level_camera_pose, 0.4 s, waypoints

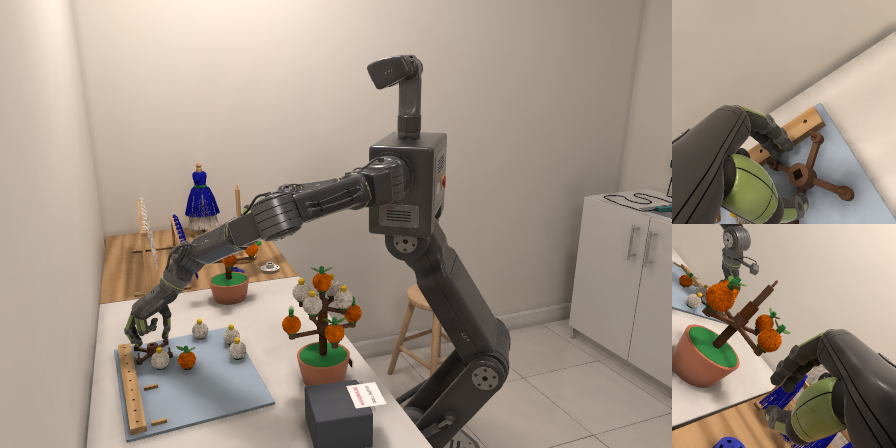R -291 579 1774, -43 78 -45, -40 -61 -68, 20, tips 15 29 124, 24 64 126, 7 65 125, -10 40 66, -22 39 60. L -456 666 1247, 0 100 1, 91 0 42, 45, tips 15 -17 125, 24 -77 126, 6 -77 125, -10 -40 66, -21 -39 60. Base. Camera 721, 0 29 96, 100 1 0
R427645693457578455460439432020t500500500i500500500m500500500r500500500l500500500 L386667562500600501591500542045t500500500i500500500m500500500r500500500l500500500 B500500500

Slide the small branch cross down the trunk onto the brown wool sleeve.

Rt500501500i500499500 L386672562499600502591500542031t500493500i500510500m500508500l500500499
